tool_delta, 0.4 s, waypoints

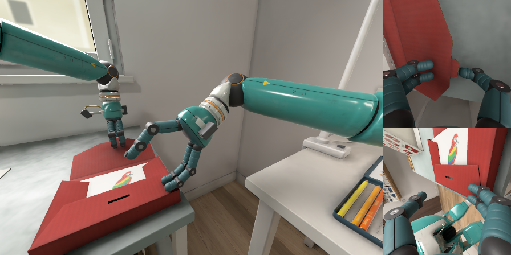R -71 158 215, -71 56 -42, 52 82 22, 81, tips 0 -49 146, 12 48 147, -12 48 147. L -248 217 421, 8 98 -16, -47 18 87, 43, tips 0 29 129, 12 -31 131, -12 -31 131. Base. Head 0 20. Camera 970, 0 34 94, 100 0 0

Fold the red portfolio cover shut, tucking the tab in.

R499508504500500501514t500500500i500517498m500510499 L503503504502500500503t500503500i500499500m500500500 B500500500
